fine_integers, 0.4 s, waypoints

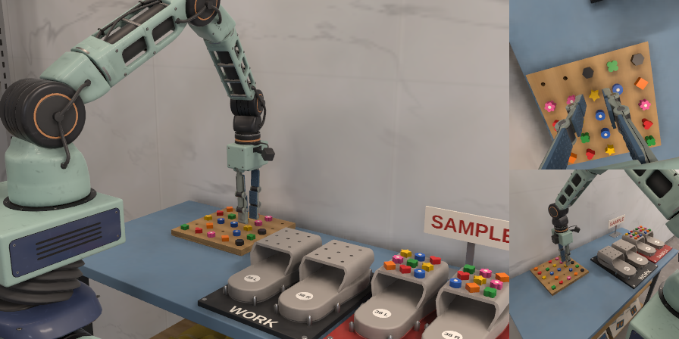R 590 20 62, -1 -1 -100, -100 -1 1, 33. Base. Camera -497 -849 536, 76 60 -25, 61 -79 -1
59014,1985,6241,22301,-21982,12,3277,0,0,0

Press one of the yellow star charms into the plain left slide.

59096,2225,4086,22315,-21969,13,3276,-23,26,0
